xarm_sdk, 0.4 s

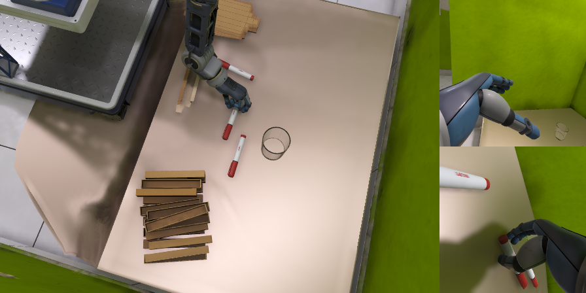R 701 -196 14, 12 -34 -93, 99 1 13, 31, tips 11 20 104, 20 64 106, 5 63 105, -9 34 55. L 596 197 485, 29 -85 -43, -95 -19 -26, 81, tips 13 10 103, 18 -89 104, 3 -89 105, -11 -90 102. Camera 800 -653 1091, -10 28 -95, 96 28 -2
right.set_servo_cartesian([700.6, -196.3, 13.9, 172.2, 19.7, 88.1])
right.set_gripper_position(329)
right.move_thumb(10.9, 20.1, 103.7)
right.move_index(20.2, 64.3, 105.7)
right.move_middle(5.3, 63.5, 105.2)
right.move_ring(-8.6, 33.9, 55.3)
left.set_servo_cartesian([595.5, 197.3, 485.3, -149.2, -59.9, -105.7])
left.set_gripper_position(850)
left.move_thumb(12.6, 10.3, 103.3)
left.move_index(17.8, -89.0, 104.3)
left.move_middle(3.3, -89.5, 105.3)
left.move_ring(-10.6, -90.1, 102.1)

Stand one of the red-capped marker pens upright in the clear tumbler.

right.set_servo_cartesian([696.7, -197.8, 16.1, 172.6, 19.7, 88.2])
right.set_gripper_position(515)
right.move_thumb(14.7, 1.2, 104.9)
right.move_index(20.3, 62.5, 105.7)
right.move_ring(-8.6, 33.9, 55.7)
left.set_servo_cartesian([595.5, 197.1, 485.4, -149.2, -59.9, -105.7])
